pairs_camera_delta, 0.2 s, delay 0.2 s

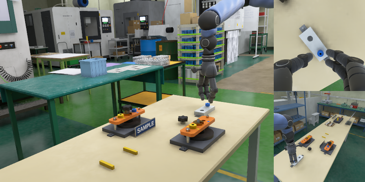R 345 30 1212, 6 97 24, -16 -23 96, 34, tips 0 -29 176, 15 27 178, -15 28 178. Base. Camera 417, -6 -97 -25

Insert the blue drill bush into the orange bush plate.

position x=+0 y=+22 z=+5 grip=-5 thumb thumb_x=+0 thumb_y=+2 thumb_z=+0 index index_x=+0 index_y=-3 index_z=-1 middle middle_x=+0 middle_y=-2 middle_z=+0 | base forward=+0 left=+0 turn_left=+0.0
